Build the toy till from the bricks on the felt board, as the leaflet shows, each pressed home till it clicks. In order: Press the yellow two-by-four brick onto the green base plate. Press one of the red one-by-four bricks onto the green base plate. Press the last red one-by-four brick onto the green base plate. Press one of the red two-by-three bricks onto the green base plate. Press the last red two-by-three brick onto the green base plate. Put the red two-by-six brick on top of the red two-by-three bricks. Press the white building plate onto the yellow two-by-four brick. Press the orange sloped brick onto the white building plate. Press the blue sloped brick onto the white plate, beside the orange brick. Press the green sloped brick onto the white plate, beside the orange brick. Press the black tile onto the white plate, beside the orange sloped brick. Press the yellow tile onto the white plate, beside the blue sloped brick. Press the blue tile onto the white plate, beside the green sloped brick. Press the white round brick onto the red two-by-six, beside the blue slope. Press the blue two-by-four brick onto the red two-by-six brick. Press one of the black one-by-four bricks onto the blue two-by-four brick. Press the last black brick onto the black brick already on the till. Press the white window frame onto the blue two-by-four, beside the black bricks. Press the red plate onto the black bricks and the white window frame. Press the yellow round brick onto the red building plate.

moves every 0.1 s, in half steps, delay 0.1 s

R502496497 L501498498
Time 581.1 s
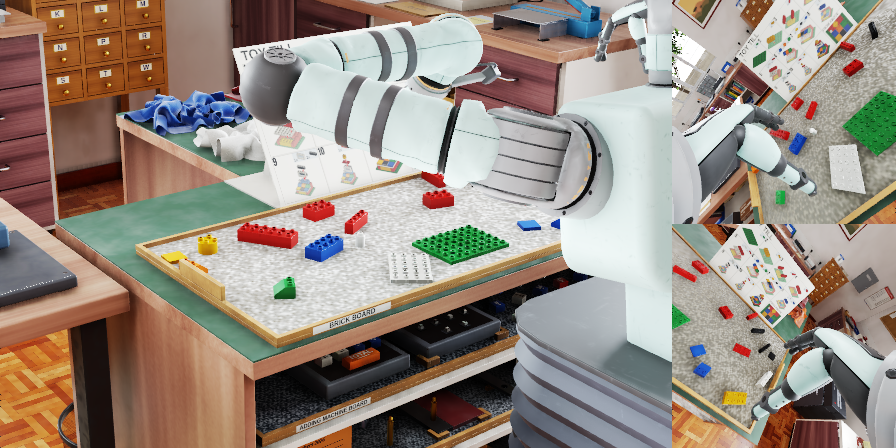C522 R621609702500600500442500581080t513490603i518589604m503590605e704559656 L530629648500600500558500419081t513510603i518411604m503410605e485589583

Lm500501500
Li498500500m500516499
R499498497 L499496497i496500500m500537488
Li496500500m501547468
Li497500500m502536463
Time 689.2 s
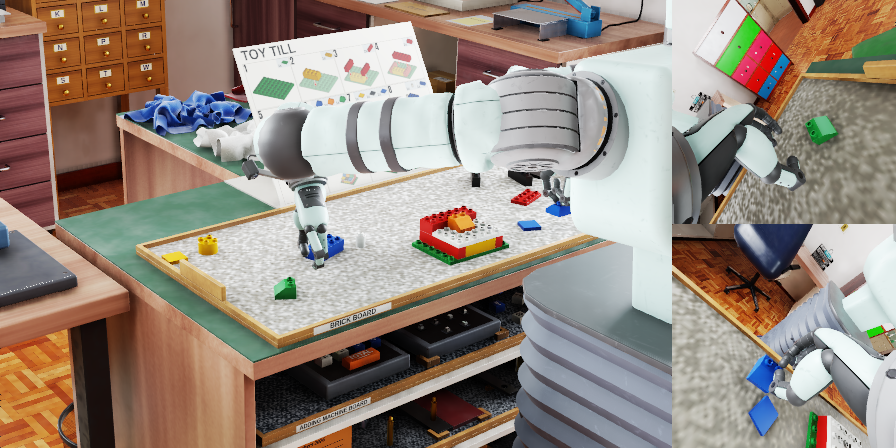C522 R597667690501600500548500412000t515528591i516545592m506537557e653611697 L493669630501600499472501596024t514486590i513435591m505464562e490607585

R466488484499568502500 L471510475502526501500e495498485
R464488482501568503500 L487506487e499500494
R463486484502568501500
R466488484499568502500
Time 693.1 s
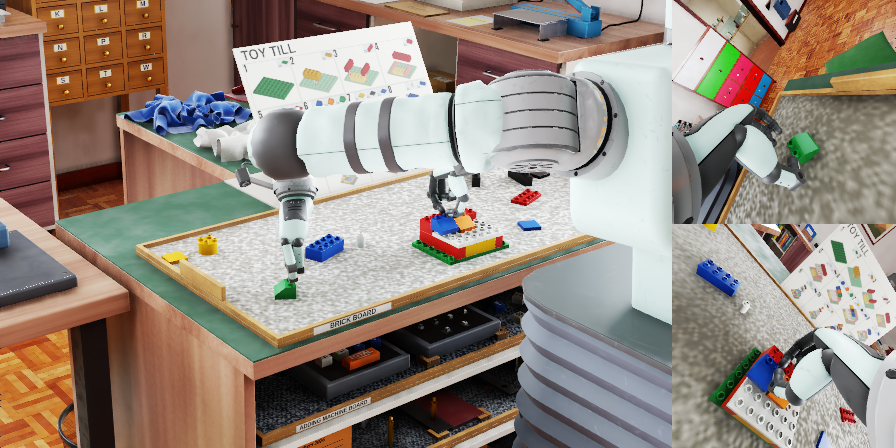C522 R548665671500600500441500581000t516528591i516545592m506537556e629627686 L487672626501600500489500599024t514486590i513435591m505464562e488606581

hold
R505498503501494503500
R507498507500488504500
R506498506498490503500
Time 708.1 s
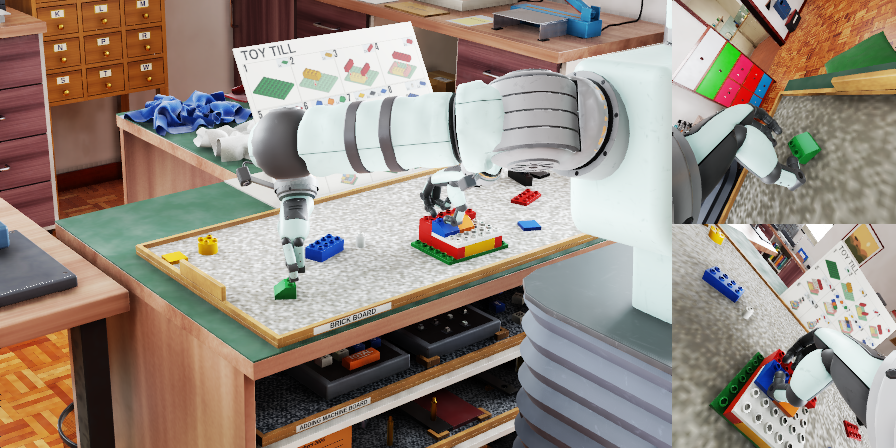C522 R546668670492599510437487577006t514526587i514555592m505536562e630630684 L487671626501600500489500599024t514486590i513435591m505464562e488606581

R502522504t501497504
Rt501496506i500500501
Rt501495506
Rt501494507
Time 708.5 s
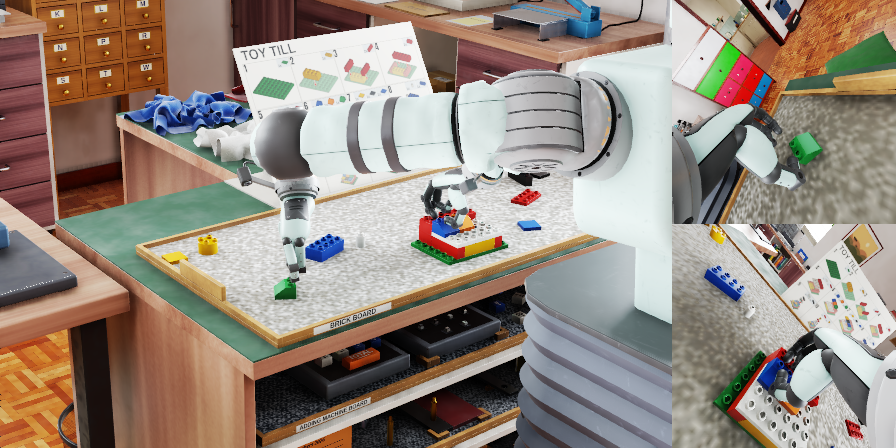C522 R546668670492599510437487577006t514527586i515555591m505536562e630631684 L487671626501600500489500599024t514486590i513435591m505464562e489606582

Rt502494508
Rt501493508
R500518504t501492509i499500502
R500500504
R501482506t502491509
R501478503t502491508
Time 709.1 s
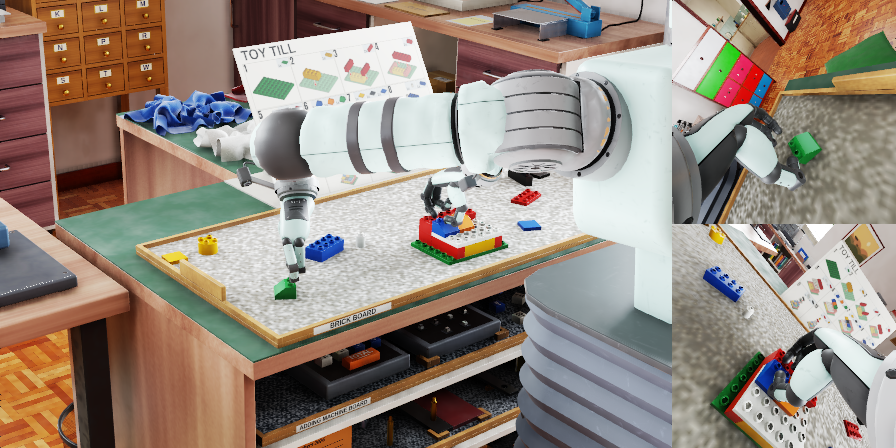C522 R546667670492599509437488577008t514525590i514555593m505536562e630630684 L487672626501600500489500599024t514486590i513435591m505464562e489606582

R506480501t501493504i500500499e500488507
R529486513t500498501e525486517
R549494528t499504496
R539504521t499506495
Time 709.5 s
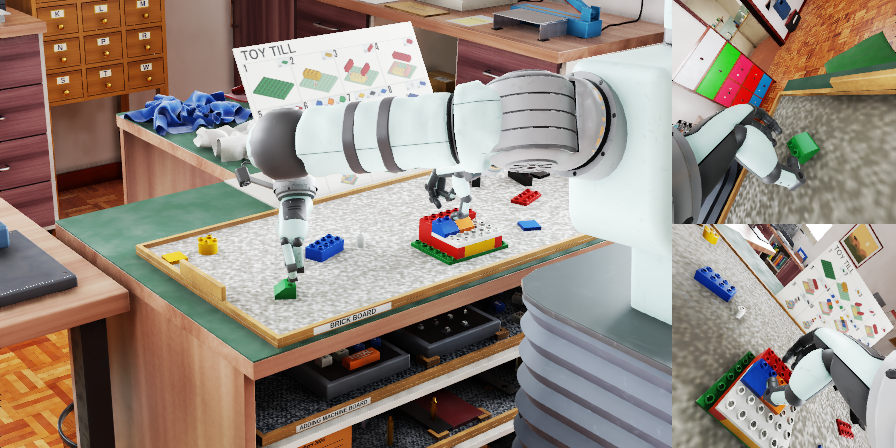C522 R551664674492599510437488577014t515519595i514555592m505536562e635628688 L487671626501600500489500599024t514486590i513435591m505464562e488606581

R514514508
R502522501
R499524497
R501524498
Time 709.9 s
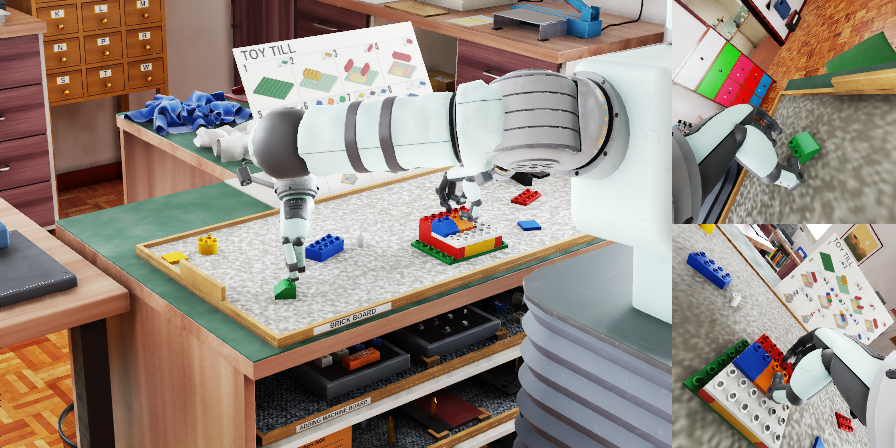C522 R553667675492599509437488577009t514524589i514555592m505536562e638629688 L487671626501600500489500599024t514486590i513435591m505464562e488606581

R502524501t501500502
R501522503
R501516503t501498505i500499501
R501492503
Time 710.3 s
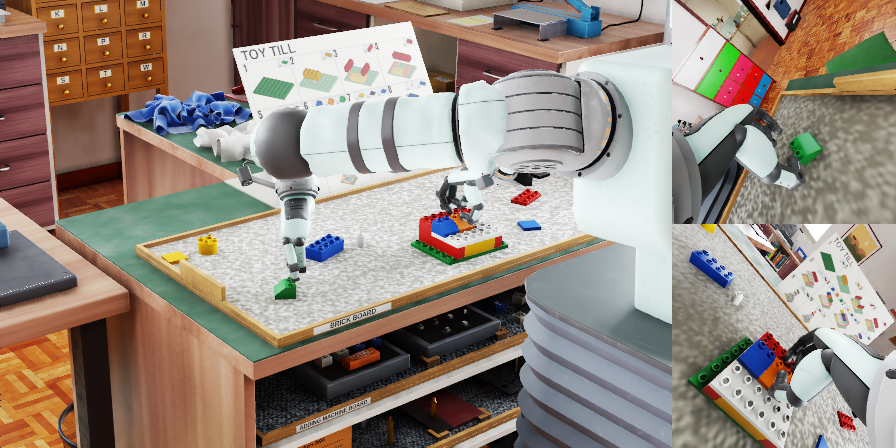C522 R553668675492599510437487577007t514526586i515556590m505536562e638630687 L488671626501600500489500599024t514486590i513435591m505464562e489606581

R500468504t502497506e493484507
R499468502t501497504
R502482497t500499501
Rt499501499
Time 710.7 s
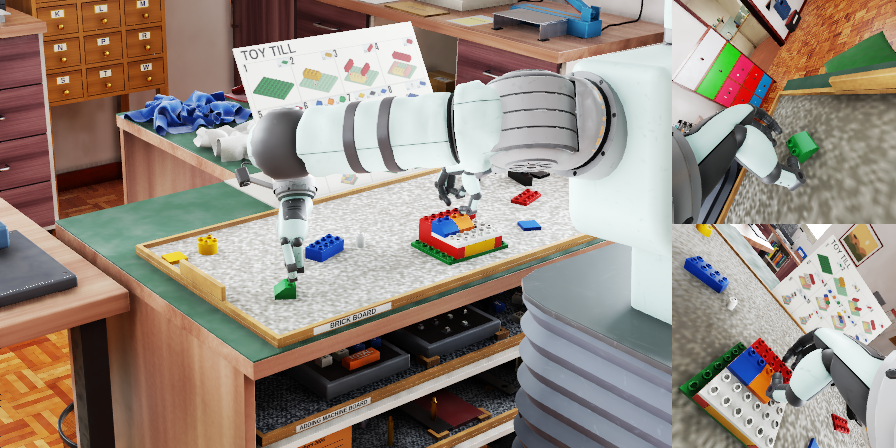C522 R552664676492599509437488577010t515523592i514555592m505536562e637628688 L487672626501600500489500599024t514486590i513435591m505464562e488606581

hold
Rt500501499
hold
R503496499t499494501i499505500 L500504500t500495500i500505500
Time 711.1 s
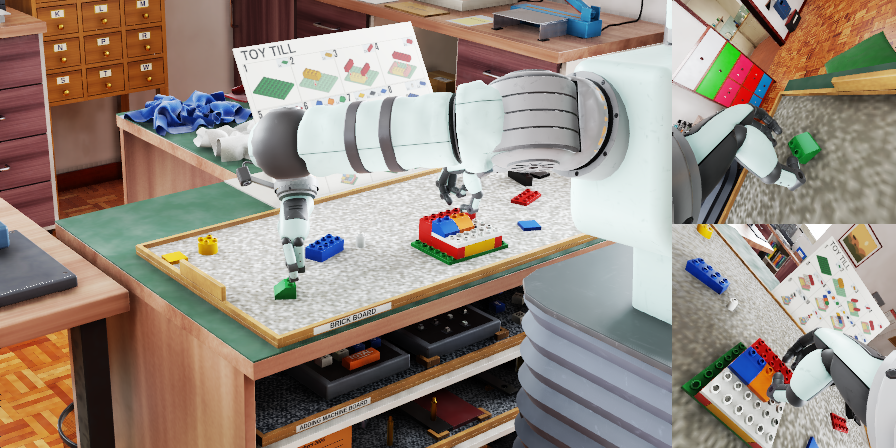C522 R552664675492599509437488577009t514524591i514555592m505536562e637628688 L487671626501600500489500599024t514486590i513435591m505464562e488606581

R503490499t499489500i499511500 L500512500501500503500
R508490510t498489500i499512499 L503514499e505508508
R518494528t498492500i499509499 L503510499i500505500e504500509
R532496550498500499500t498495500 L502504501
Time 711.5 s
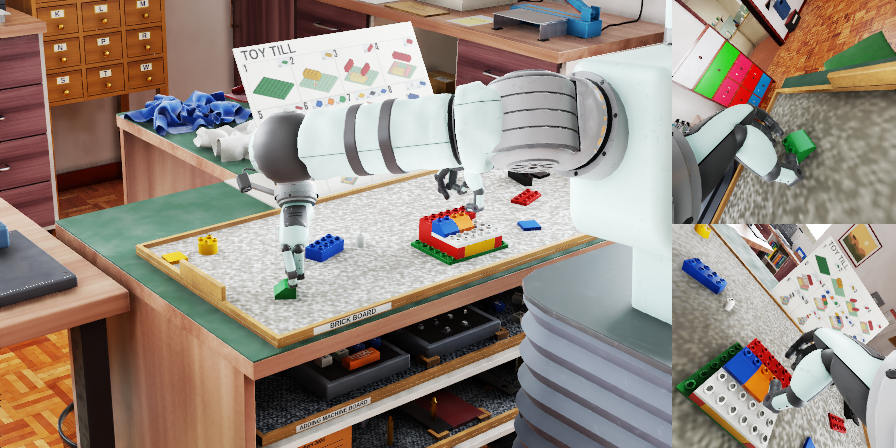C522 R554662677492599509437488577024t513514591i513566592m505536562e638627689 L487674626500600500489500599017t514482590i514440591m505464562e489607582

R543498571497500498500 Lt501498500i501505500
R550500582497498498500 Lt501497500i501505500
R553504589t501499499 Li500499500
R553506589499500497500e567466513 L502498497t500500499i500501499
